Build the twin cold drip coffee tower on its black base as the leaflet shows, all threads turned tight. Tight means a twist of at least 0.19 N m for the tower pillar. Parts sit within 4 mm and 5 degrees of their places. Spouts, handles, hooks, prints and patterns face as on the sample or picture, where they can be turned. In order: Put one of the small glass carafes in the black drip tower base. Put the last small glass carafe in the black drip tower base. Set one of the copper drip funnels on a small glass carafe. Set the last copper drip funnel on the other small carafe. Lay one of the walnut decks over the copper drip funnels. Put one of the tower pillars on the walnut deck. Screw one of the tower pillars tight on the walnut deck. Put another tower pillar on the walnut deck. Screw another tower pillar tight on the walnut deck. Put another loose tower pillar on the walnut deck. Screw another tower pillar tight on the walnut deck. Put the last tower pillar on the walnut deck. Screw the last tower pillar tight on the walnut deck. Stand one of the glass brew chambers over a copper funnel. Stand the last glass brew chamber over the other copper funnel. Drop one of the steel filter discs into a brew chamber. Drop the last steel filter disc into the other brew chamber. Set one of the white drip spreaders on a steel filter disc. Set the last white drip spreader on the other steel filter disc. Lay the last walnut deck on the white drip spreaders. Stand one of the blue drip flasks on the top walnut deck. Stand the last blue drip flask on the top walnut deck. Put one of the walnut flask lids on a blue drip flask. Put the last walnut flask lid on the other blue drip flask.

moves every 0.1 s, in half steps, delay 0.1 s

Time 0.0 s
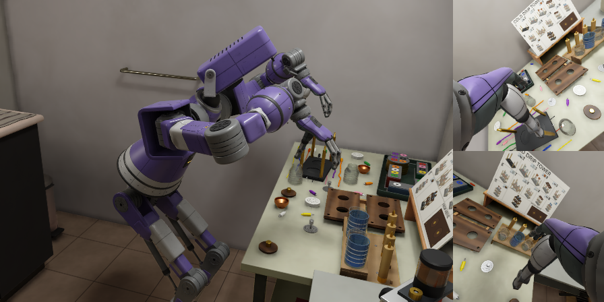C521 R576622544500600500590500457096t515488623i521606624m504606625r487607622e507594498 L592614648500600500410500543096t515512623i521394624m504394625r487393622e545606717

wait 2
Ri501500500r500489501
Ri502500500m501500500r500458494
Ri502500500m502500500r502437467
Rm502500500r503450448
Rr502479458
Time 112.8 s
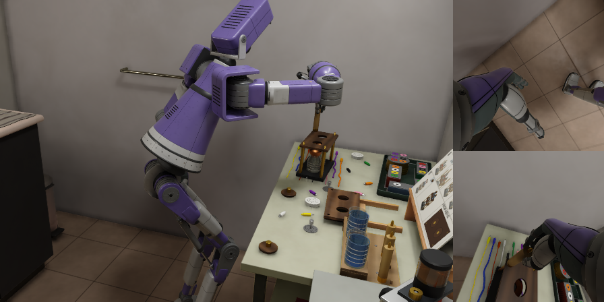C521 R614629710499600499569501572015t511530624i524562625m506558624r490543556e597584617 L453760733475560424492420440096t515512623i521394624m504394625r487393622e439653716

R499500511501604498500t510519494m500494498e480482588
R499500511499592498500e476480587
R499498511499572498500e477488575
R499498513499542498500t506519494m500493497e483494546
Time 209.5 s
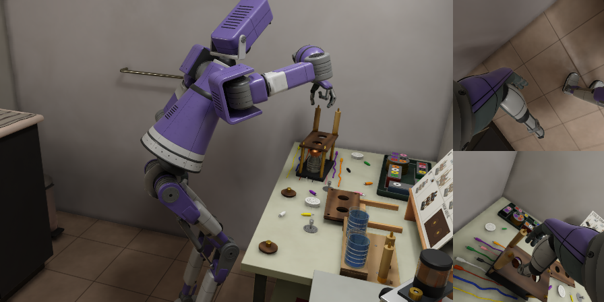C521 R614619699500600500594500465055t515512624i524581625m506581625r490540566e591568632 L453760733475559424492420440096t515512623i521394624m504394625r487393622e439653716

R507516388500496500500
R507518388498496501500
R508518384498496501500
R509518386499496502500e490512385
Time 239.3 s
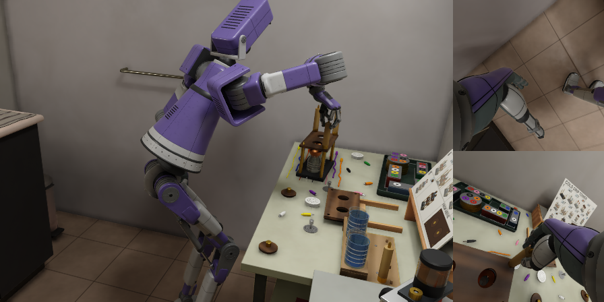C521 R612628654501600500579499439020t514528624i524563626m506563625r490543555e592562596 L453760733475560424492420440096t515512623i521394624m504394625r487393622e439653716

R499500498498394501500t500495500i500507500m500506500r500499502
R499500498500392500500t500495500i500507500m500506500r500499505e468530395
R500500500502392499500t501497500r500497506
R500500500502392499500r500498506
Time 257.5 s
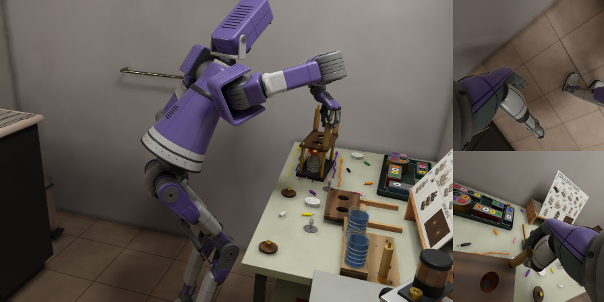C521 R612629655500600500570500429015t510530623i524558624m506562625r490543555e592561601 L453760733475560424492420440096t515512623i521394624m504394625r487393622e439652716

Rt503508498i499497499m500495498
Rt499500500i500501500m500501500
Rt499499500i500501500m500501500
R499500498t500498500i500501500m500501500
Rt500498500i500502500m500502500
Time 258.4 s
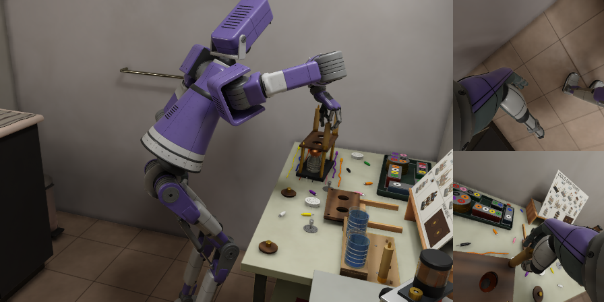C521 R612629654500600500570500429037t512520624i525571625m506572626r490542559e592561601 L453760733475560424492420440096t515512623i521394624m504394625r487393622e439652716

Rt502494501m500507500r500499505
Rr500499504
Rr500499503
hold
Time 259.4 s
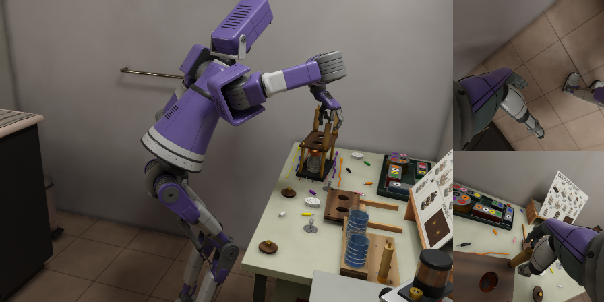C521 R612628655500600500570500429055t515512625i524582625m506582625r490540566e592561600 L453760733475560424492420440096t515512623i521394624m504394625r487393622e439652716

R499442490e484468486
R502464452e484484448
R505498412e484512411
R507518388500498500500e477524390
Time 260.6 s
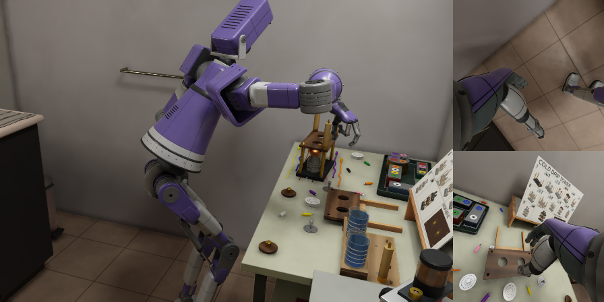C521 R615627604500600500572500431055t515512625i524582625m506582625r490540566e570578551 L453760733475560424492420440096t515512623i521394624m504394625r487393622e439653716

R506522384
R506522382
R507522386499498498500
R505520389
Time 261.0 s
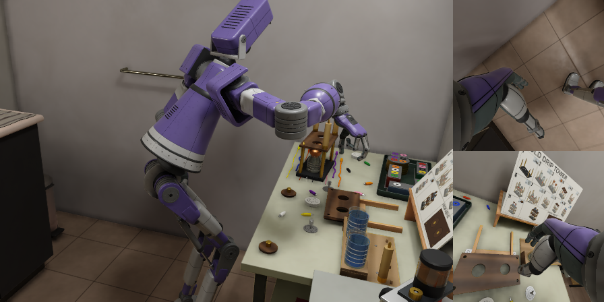C521 R616631580500600501572501431055t515512625i524582625m506582625r490540566e551592538 L453760733475560424492420440096t515512623i521394624m504394625r487393622e439653716

R505522387498498501500
R506522384498498501500
R506522384
R504520385499498498500e447524496
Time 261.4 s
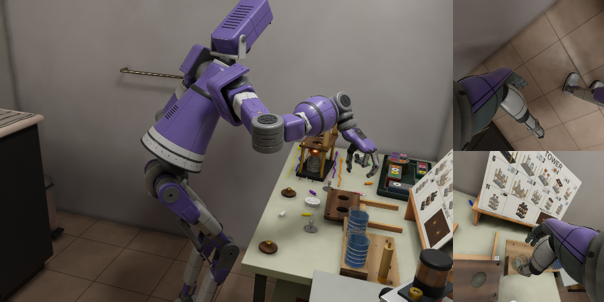C521 R617635560500600500574501432055t515512625i524582625m506582625r490540566e535600534 L453760733475560424492420440096t515512623i521394624m504394625r487393622e439652716

R506520384e458526499
R507522386
R507522386498498501500
R505522387e492504500
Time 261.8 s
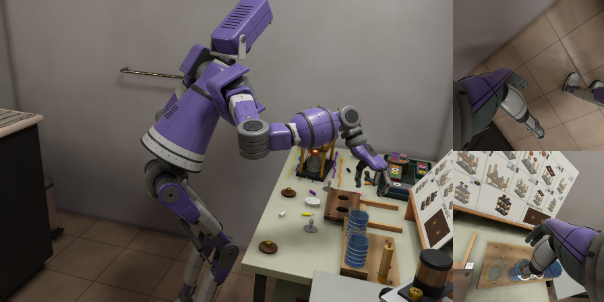C521 R618640533500600501574500433055t515512625i524582625m506582625r490540566e527604533 L453760733475560424492420440096t515512623i521394624m504394625r487393622e439653716

R507520386499498498500e498504501
R507520386e511504501
R508520390
R508518407500498500500
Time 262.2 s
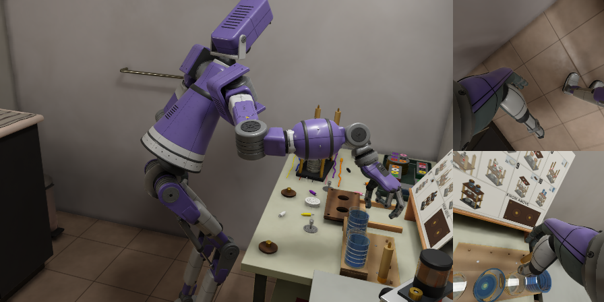C521 R619645509500600500575500434055t515512625i524582625m506582625r490540566e526605533 L453760733475559424492420440096t515512623i521394624m504394625r487393622e439652716

R505516420
R504508447
R503504466498500499500
R502502485
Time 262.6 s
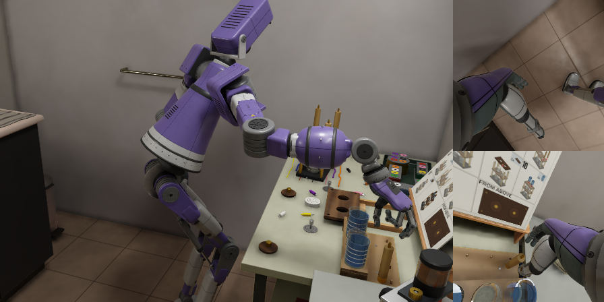C521 R620648492499600501576501435055t515512625i524582625m506582625r490540566e531602533 L453760733475560424492420440096t515512623i521394624m504394625r487393622e439652716

hold
hold
hold
hold
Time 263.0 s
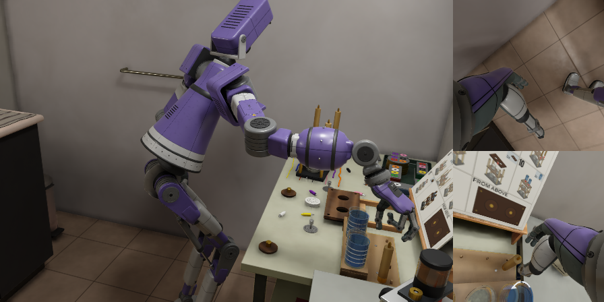C521 R620648490500600500576500435055t515512625i524582625m506582625r490540566e532602533 L453760733475560424492420440096t515512623i521394624m504394625r487393622e439652716

R502514501t500505500i500495501m500495500
R503528503
R501540502t500505500i500495500m500495500e501512502
R500544500t500504500i500494500m500495500
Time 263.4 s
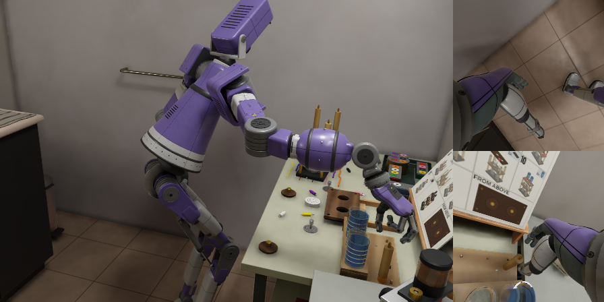C521 R621651490500600500576500435048t515515625i524578626m506578625r490540566e532602534 L453760733475560424492420440096t515512623i521394624m504394625r487393622e439652716

R500544500t500504500i500493500m500495500
R500538500t500504500i500494500m500495500e504490499
R500532500t500505500i500493500m500495500
R500522500t500505500i500493500m500495500
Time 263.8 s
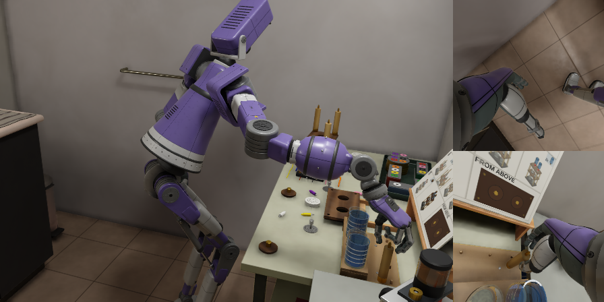C521 R621660490500600500576500435037t515520625i524570626m506572625r490540566e533603534 L453760733475560424492420440096t515512623i521394624m504394625r487393622e439653716

Rt500506500i500493500m500495500
Rt500506500i500493500m500495500
R500500500t500506500i500493500m500495500
Rt500506500i499493500m500494500
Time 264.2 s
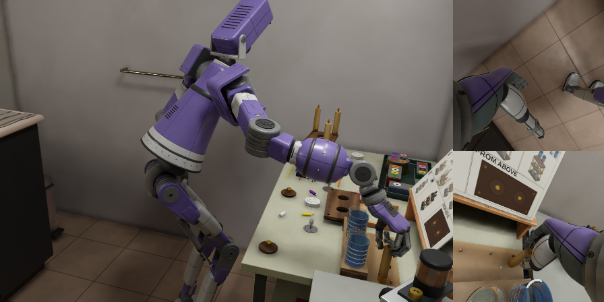C521 R621663490500600500576500435023t515526625i524562626m506565626r490540566e533603534 L453760733475560424492420440096t515512623i521394624m504394625r487393622e439652716

Rt500501499i499498499m500497499
Rt501508498i499495498
Rt502516495i499493497m500495497r500500497
Rt502521494i498490497m499493497
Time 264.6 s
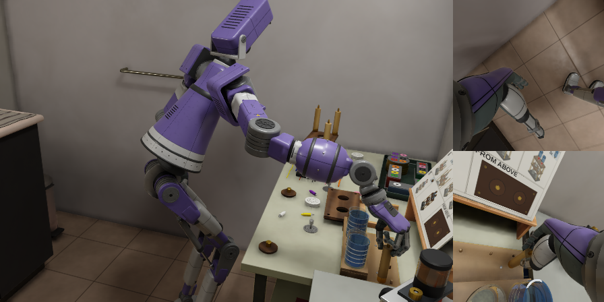C521 R621663490500600500576500435019t515527625i524559626m506563625r490540566e533603534 L453760733475560424492420440096t515512623i521394624m504394625r487393622e439652716

Rm499492497r500500497
Rt502518495m500491497r500500497
Ri498490496m500491496
Rr500500497
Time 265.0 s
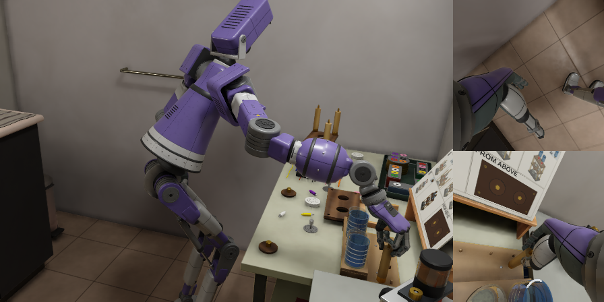C521 R621663490500600500576500435016t515530624i524558626m506563625r490540562e533603534 L453760733475560424492420440096t515512623i521394624m504394625r487393622e439652716

hold
R500494500i498491497r500501497
R500488500
R500482500
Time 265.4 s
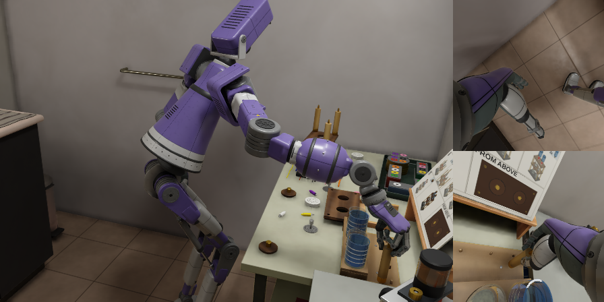C521 R621662490500600500576500435016t515529624i524558626m506563625r490541559e533603534 L453760733475560424492420440096t515512623i521394624m504394625r487393622e439652716

R500474500r500501498
R500454500
R501432502
R499410504500498500500
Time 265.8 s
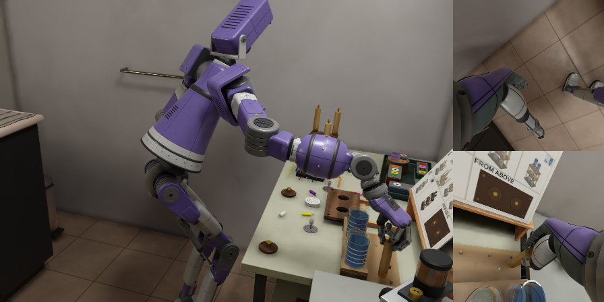C521 R621657490500600500576500435016t515529624i524558626m506563625r490542556e532602533 L453760733475560424492420440096t515512623i521394624m504394625r487393622e439652716

R498396509500496500500e499492498
R495396528500488500500
R494408553500478500500
R487434576501468502500
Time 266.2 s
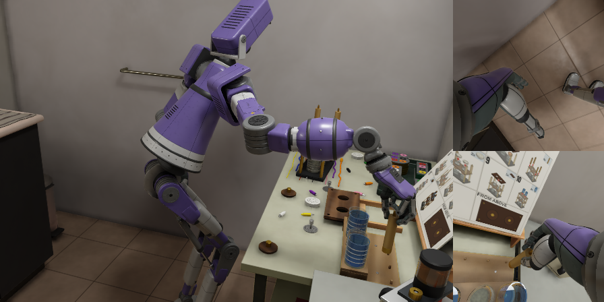C521 R620637493501600500578500438016t515529624i524558626m506563625r490542556e531600533 L453760733475560424492420440096t515512623i521394624m504394625r487393622e439652716

R484462587501462502500
R484484593501460502500e469518500
R484494595502460499500
R485498599502458499500
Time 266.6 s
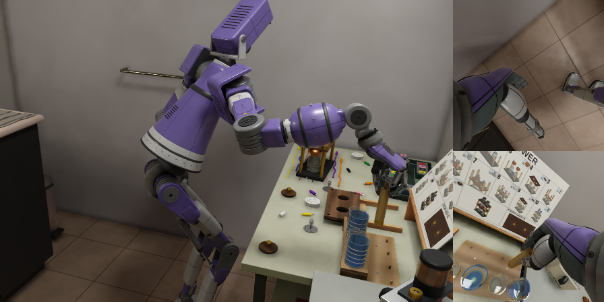C521 R618627507500600499590500456016t515529624i524558626m506563625r490542556e525601532 L453760733475560424492420440096t515512623i521394624m504394625r487393622e439653716

R484498595502460501500
R486498595502460501500e486510502
R484500595502460501500e490514503
R484500595502460501500e492512502
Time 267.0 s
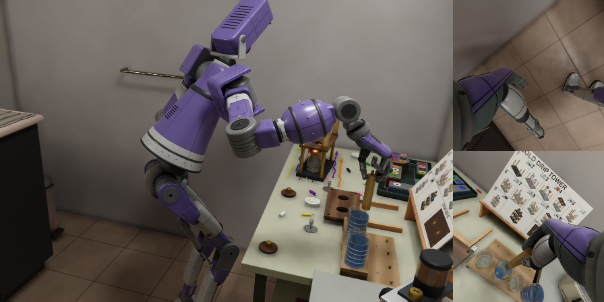C521 R614626529500600499599500487016t515529624i524558626m506563625r490542556e520603533 L453760733475560424492420440096t515512623i521394624m504394625r487393622e439652716

R484498595502460501500e498504501
R486498595502460499500e502506501
R484498595502458499500
R485498597502458501500
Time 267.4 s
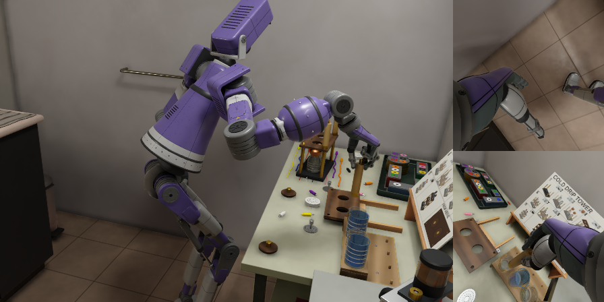C521 R611625549500600500599500515016t515529624i524558626m506563625r490542556e519605533 L453760733475560424492420440096t515512623i521394624m504394625r487393622e439653716

R484498595501460502500e514496498
R484496595500460500500e523496500
R484496595502460499500e527496501
R486496595502460501500e529490499
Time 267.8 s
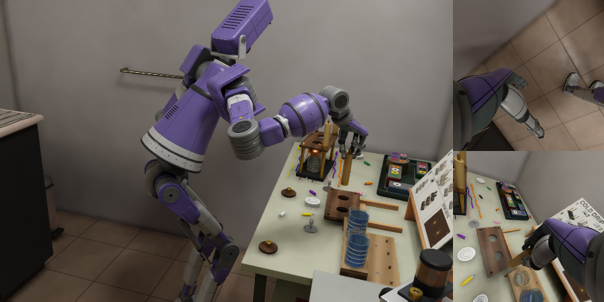C521 R607625568500600499590500543016t515529624i524558626m506563625r490542556e522604533 L453760733475560424492420440096t515512623i521394624m504394625r487393622e439653716

R484496595501460502500e535486499
R486496593500460500500e542482501
R484496593502460499500e547482504
R484496593502460501500e551478505
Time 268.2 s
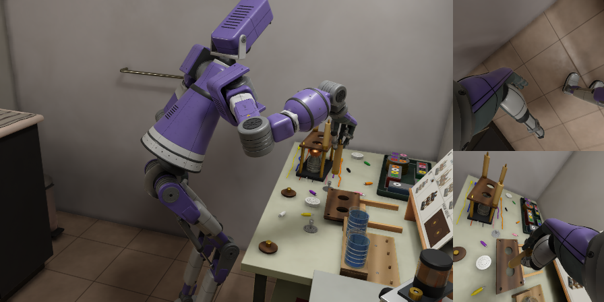C521 R604624588500600499574500567016t515529624i524558626m506563625r490542556e530602533 L453760733475560424492420440096t515512623i521394624m504394625r487393622e439653716

R484496593500460500500e556472508
R486496593500460500500e561468512
R486496593502460499500
R486496593502462499500
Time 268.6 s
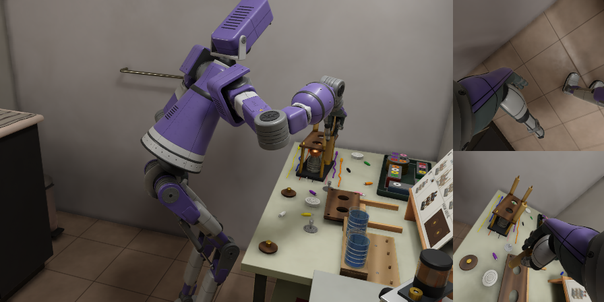C521 R601623608500600499552501585016t515529624i524558626m506563625r490542556e542596535 L453760733475560424492420440096t515512623i521394624m504394625r487393622e439653716

R484498593500460500500
R484496593501460502500
R484496595502460501500
R484496593502462499500
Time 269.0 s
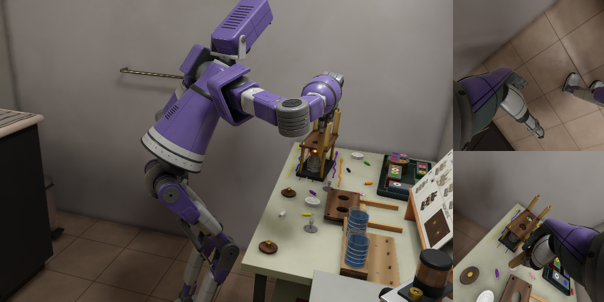C521 R598623627500600499526501597016t515529624i524558626m506563625r490542556e557587541 L453760733475560424492420440096t515512623i521394624m504394625r487393622e439653716

R484496595502460499500e574452561
R484496595500460500500e574454567
R485496591500462500500e570464574
R486498585500464500500t501518495r500501500e562474575
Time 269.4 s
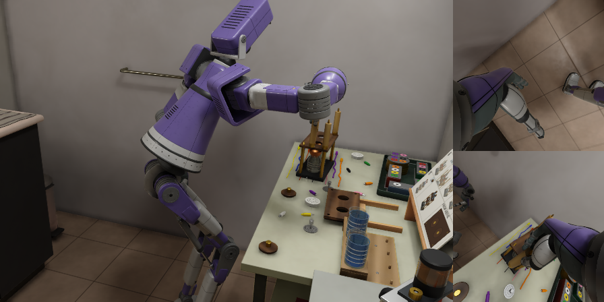C521 R595622647500600500497500600016t515529624i524558626m506563625r490542556e573578554 L453760733475560424492420440096t515512623i521394624m504394625r487393622e439652716

R487496574502468499500e549480568
R490496555502476499500e535488553
R495498535502486499500e520490534
R498498515e509496516
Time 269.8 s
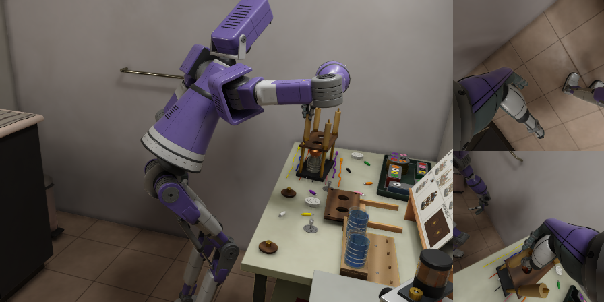C521 R592622662500600499475500597016t514529625i524558626m506563625r490543556e584574568 L453760733475560424492420440096t515512623i521394624m504394625r487393622e439652716

hold
hold
hold
R500500500
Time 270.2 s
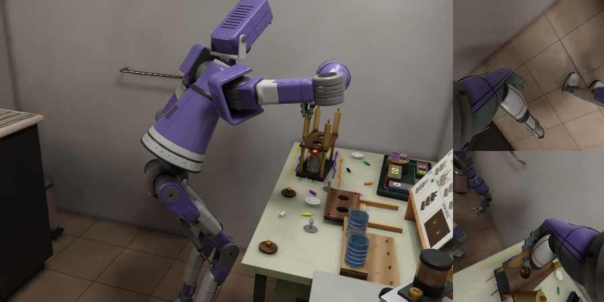C521 R591621664500600500472500596016t514529625i524558626m506563625r490543556e585573570 L453760733475560424492420440096t515512623i521394624m504394625r487393622e439652716

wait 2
R496502499
R493506498498500501500
R493512498
R498516499
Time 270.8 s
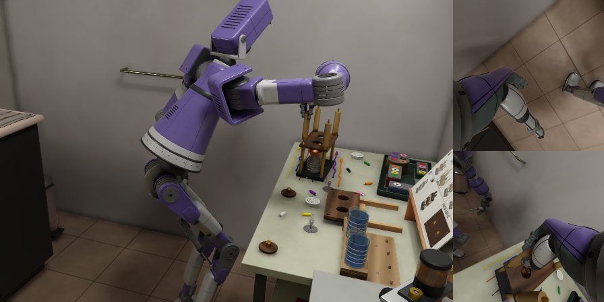C521 R591622664500600499473501596016t514529625i524558626m506563625r490543556e585573570 L453760733475560424492420440096t515512623i521394624m504394625r487393622e439652716

R500516500
R500516500
R500516500
R500514500499502498500
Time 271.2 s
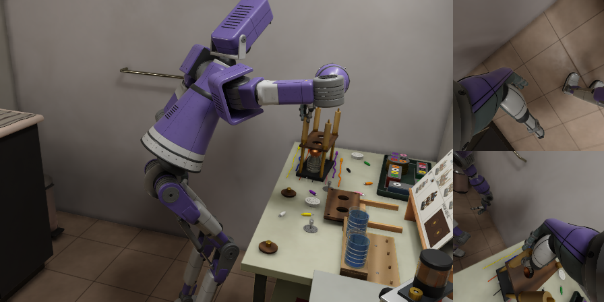C521 R590626664500600499472501596016t514529625i524558626m506563625r490543556e585575570 L453760733475560424492420440096t515512623i521394624m504394625r487393622e439652716

R500508500500520500500
R502504499500544500500
R502504499500566500500t503518494m500492497e482480480
R504504499500580500500
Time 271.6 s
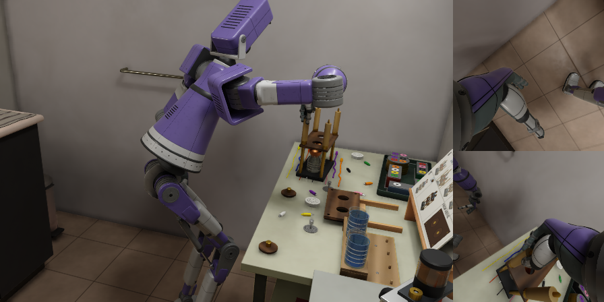C521 R590627664500600499492501600016t513529625i524557626m506563625r490543556e584575568 L453760733475560424492420440096t515512623i521394624m504394625r487393622e439652716

R504504499500586500500
R504504499500588500500e507500511
R504504499500590500500e520510528
R504504499500598500500
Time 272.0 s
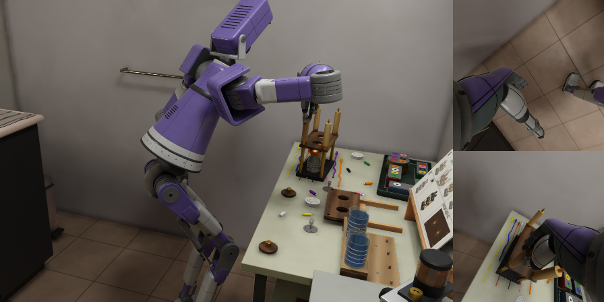C521 R591627664499600500551501586016t514530624i525558626m506564625r490543556e583571567 L453760733475559424492420440096t515512623i521394624m504394625r487393622e439653716

R504504499499606498500
R503504497499612498500e537464606
R503504497500614500500e528454621
R503504497498610501500
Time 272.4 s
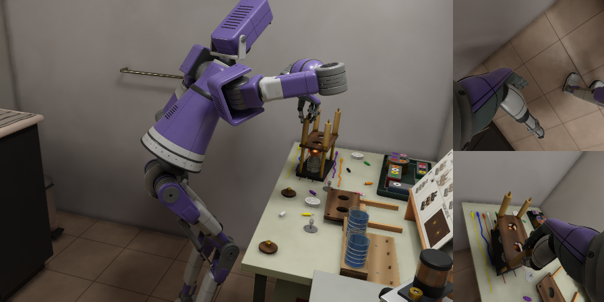C521 R591627665499600501592500539016t515530624i525558626m506563625r490543556e590568582 L453760733475560424492420440096t515512623i521394624m504394625r487393622e439653716

R503504497498610499500e511466619
R501504496498610499500e497458611
R501504496498610501500e481446600
R499504496498590501500e480458574
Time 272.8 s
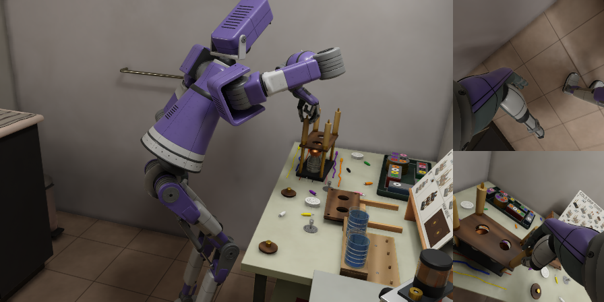C521 R592627665500600501593500463016t515530624i525558626m506563625r490543556e592559605 L453760733475560424492420440096t515512623i521394624m504394625r487393622e439652716

R499504496498568501500
R497504497498536501500
R498504499
hold
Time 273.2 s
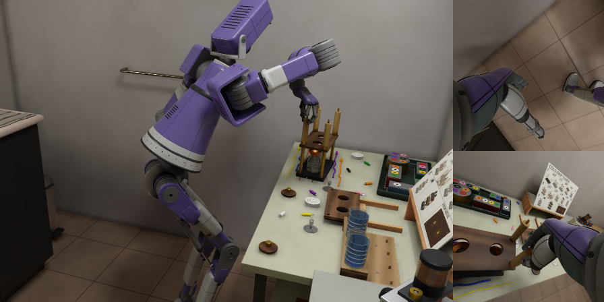C521 R592627664501600501564500423016t515530624i525558626m506563625r490543556e589554615 L453760733475560424492420440096t515512623i521394624m504394625r487393622e439653716

hold
R498504499498496501500t501509498i499495498m500495498
R498504499498490501500t499500500i500499500m500499500
R498504499500474500500t500499500i500501500m500501500e498494486
R498504499501454502500t500499500i500502500m500502500
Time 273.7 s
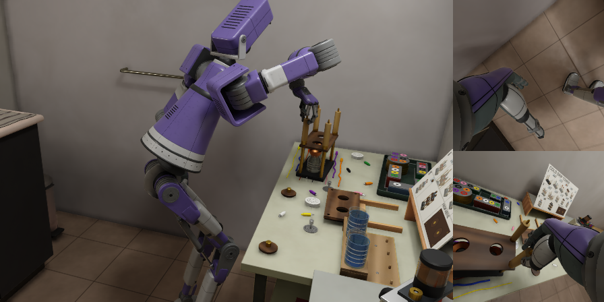C521 R592627664501600500566499425017t515529624i525558626m506563625r490543556e589554616 L453760733475560424492420440096t515512623i521394624m504394625r487393622e439652716

R499502498501426502500t500498500i499502500m500502500
R499500498500408500500t500498500i499502500m500503500e499498428
R499500498500396500500t500493500i500511499m500506500r500499504
R500500500500396500500i499511499m500504500r500497506e493514396
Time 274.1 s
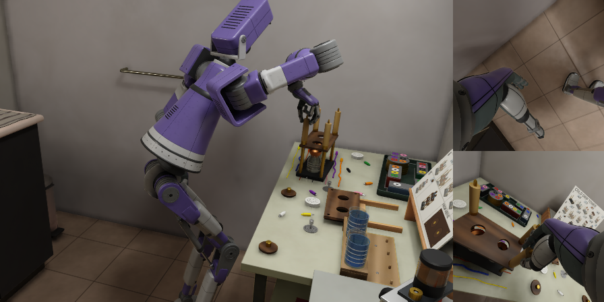C521 R592628664500600500593500464023t515526625i524562626m506566625r490543556e589554606 L453760733475559424492420440096t515512623i521394624m504394625r487393622e439653716

R500500500500396500500t500497500i499507499r500497507
R500498500502394499500t500501500r500499505e486556378
R499500498500392500500i500499500r500500504
R501500498500396500500
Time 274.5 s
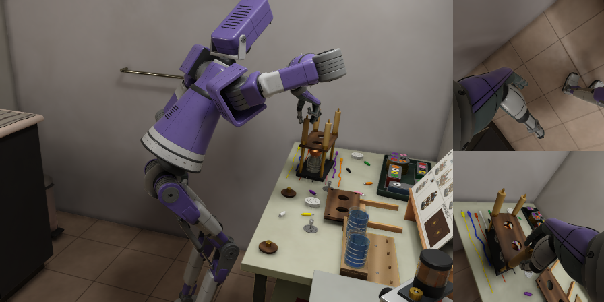C521 R591628664500600500593500538034t515522624i523571625m506570625r490540563e587560584 L453760733475559424492420440096t515512623i521394624m504394625r487393622e439653716

R502500499502400501500
R502500501502410501500r500500501
R502500501501414502500
R502498501501416502500
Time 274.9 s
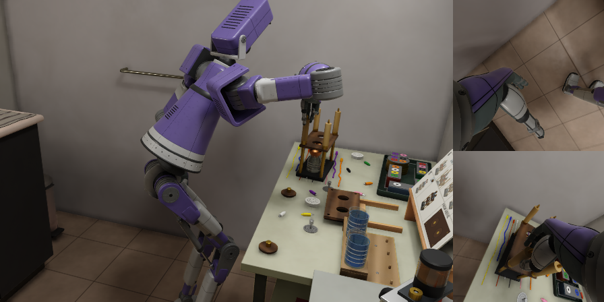C521 R591628664500600500546500589033t515523625i524571625m506570625r490540566e583569568 L453760733475560424492420440096t515512623i521394624m504394625r487393622e439653716

R502500501502414499500e511534503
R502500499502406499500e524550518
R501502498500398500500
R500500500500394500500
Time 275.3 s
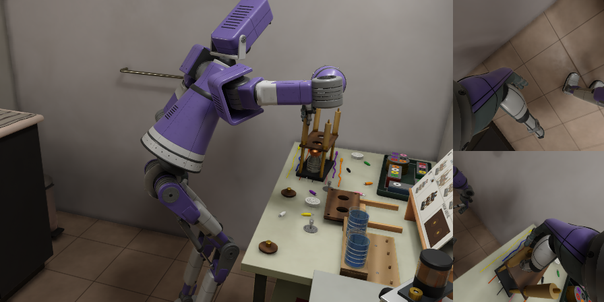C521 R592628664500600500494500600033t515523625i524571625m506570625r490540566e585576568 L453760733475560424492420440096t515512623i521394624m504394625r487393622e439653716

R499500502500392500500
R499500502500394500500e537506585
R500502500500394500500
R500500500499392498500
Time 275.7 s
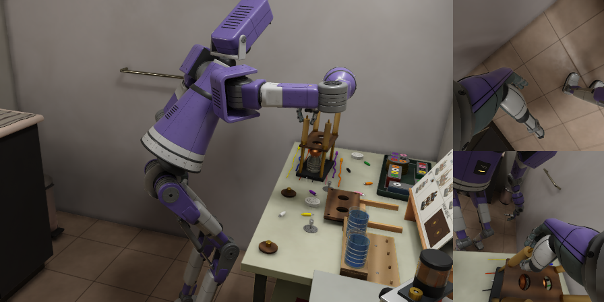C521 R592628664500600500422500563033t515523625i524571625m506570625r490540566e592581582 L453760733475560424492420440096t515512623i521394624m504394625r487393622e439652716

R500502500498394499500e521494594
R500500500498394499500e513480594
R500500500498398499500
R501500502499418498500e502484560
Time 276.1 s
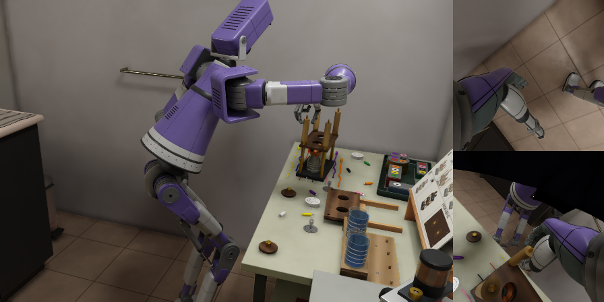C521 R592628664499600500400499491033t515523625i524571625m506570625r490540566e597581601 L452760733475559424492420440096t515512623i521394624m504394625r487393622e439653716

R500506500498440499500e499480542
R499498498499468498500
R500496500499488498500
R502502499
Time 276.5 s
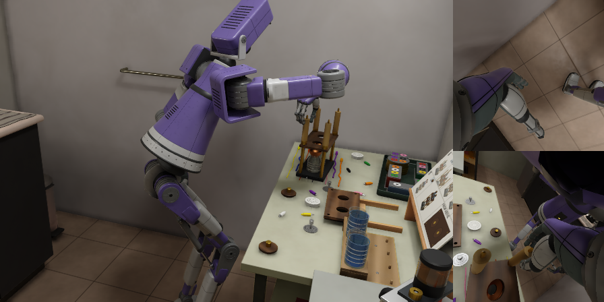C521 R591627664500600500414500449033t515523625i524571625m506570625r490540566e597577610 L453760733475560424492420440096t515512623i521394624m504394625r487393622e439653716

hold
hold
Rt500501500
Rt500505500i500496500m500495500e499490502
Rt500505500
